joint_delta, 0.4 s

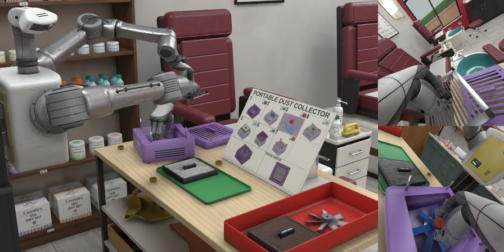R joints 93 7 -96 38 -56 109 24, 573 78 61, 0 2 -100, -92 -39 0, 31, tips 15 27 134, 26 74 135, 7 73 135, -12 47 60. L joints 108 52 -106 71 -94 60 -116, 780 220 204, 0 0 -100, -94 -34 0, 7, tips 16 -37 134, 26 -60 135, 6 -59 134, -11 -47 60. Torso joints 647. Base. Camera -276 -1427 669, 52 80 -31, 84 -55 -1

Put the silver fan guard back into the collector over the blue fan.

R585484443634321478108501t500500500i500501500m500501500r500497510 L500499500499500500500493t494480493i497509497m500509496r500501500 B500500500
